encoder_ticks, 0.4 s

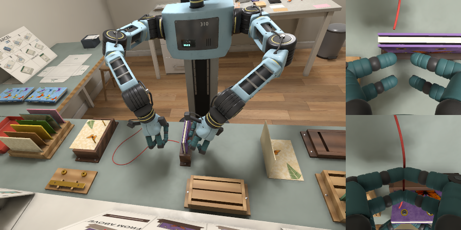R joints 100 19 -115 60 -60 70 33, 593 -99 80, 0 22 -98, -100 0 0, 0, tips 19 -4 110, 19 6 110, -19 5 110, -19 -5 110. L joints 87 20 -95 61 -63 64 -147, 588 13 80, 0 -53 -85, -100 0 0, 15, tips 19 16 109, 19 -16 109, -19 -16 109, -19 16 109. Torso joints 630. Base. Camera 1024 89 643, -70 -21 -68, -17 98 -13
3191,2269,745,2735,1367,2843,2426,0,19,-4,110,19,6,110,-19,5,110,-19,-5,110,3039,2277,970,2738,1327,2777,377,15,19,16,109,19,-16,109,-19,-16,109,-19,16,109,630,0,0,2048

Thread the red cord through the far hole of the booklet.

3159,2243,778,2659,1387,2881,2280,0,19,12,94,19,-17,86,-19,-17,86,-19,16,86,3038,2276,971,2736,1327,2777,375,15,19,16,109,19,-16,109,-19,-16,109,-19,16,109,630,0,0,2048
